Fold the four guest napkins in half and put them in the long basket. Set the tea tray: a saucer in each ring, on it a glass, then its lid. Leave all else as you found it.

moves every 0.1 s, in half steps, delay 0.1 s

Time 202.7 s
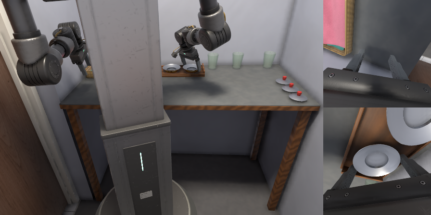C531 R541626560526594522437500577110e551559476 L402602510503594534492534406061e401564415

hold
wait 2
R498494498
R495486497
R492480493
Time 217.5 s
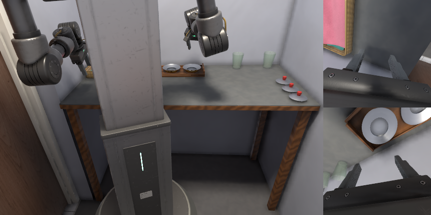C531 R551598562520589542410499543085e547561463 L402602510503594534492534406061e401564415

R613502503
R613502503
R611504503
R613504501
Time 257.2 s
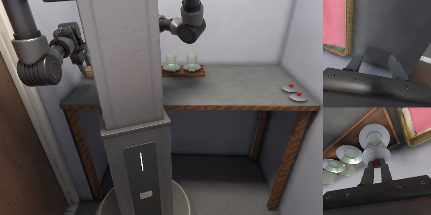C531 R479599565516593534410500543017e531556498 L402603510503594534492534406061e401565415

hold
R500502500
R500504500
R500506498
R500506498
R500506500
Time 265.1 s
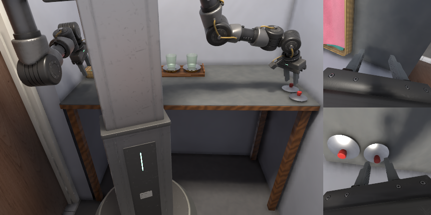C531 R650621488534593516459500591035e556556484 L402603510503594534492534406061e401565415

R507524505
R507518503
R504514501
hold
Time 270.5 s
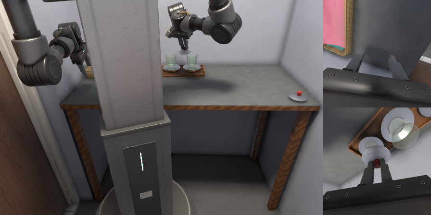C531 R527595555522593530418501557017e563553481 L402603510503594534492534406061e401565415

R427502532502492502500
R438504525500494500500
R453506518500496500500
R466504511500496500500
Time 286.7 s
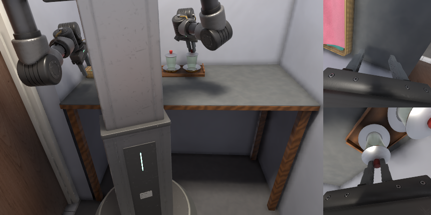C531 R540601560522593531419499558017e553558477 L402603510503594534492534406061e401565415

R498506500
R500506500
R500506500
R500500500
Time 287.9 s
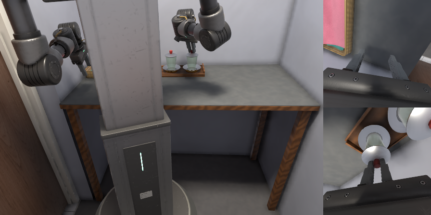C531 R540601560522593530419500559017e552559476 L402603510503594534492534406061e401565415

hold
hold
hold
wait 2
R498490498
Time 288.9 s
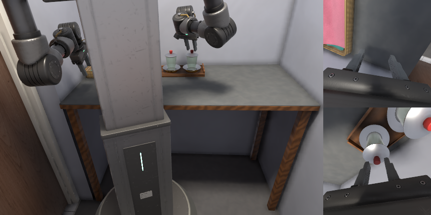C531 R540597559522593530419500558036e557556479 L402603510503594534492534406061e401565415

R536472466500506500511
R558486455500510500500
R574496452500512500507
R581502450500514500500
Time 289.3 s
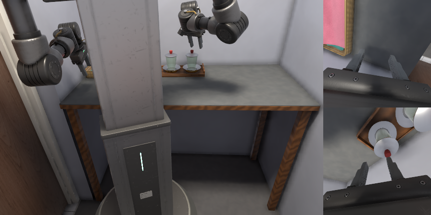C531 R547593552523593530421500562053e568552476 L402603510503594534492534406061e401565415

R581504450500514500506
R579504450500514498500
R580506452500514498506
R580504454500514498500
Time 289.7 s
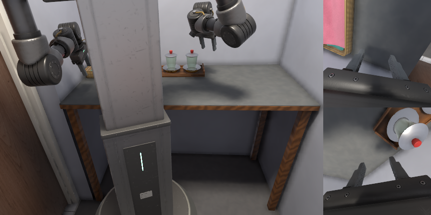C531 R563593542526593527427500569065e570552464 L402603510503594534492534406061e401565415

R582506452500514500507e462520445
R582504452500514498500e453522453
R581506450500514498505e447522462
R576504455500514498500e454518477
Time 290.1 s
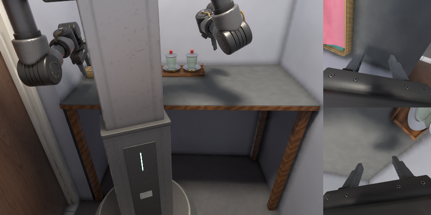C531 R578594533528593525434499575077e564556453 L402603510503594534492534406061e401565415

R569506459500512498500e450520488
R555506468500510498500e458516495
R540504477e469510500
R520502490500504500500e486506503
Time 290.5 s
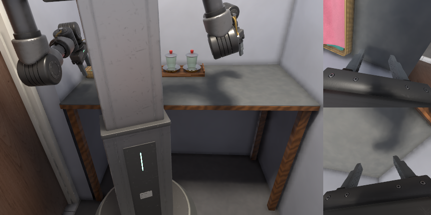C531 R590595526530593523440500580078e554559450 L402603510503594534492534406061e401564415

R509500496500502500503e496502501
Re502498498
hold
hold
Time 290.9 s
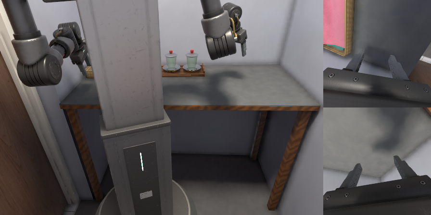C531 R592595525530593523441500580081e552560450 L402603510503594534492534406061e401565415

hold
hold
hold
hold
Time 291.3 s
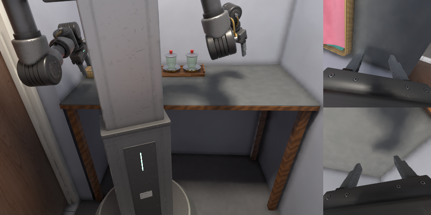C531 R592595525530593523441500580081e552560450 L402603510503594534492534406061e401565415

hold
hold
hold
hold
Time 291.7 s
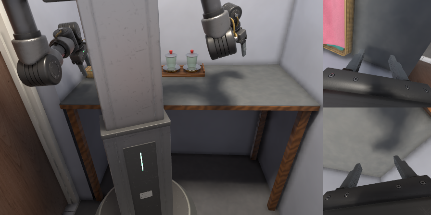C531 R592595525530593523441500580081e552560450 L402603510503594534492534406061e401565415

done
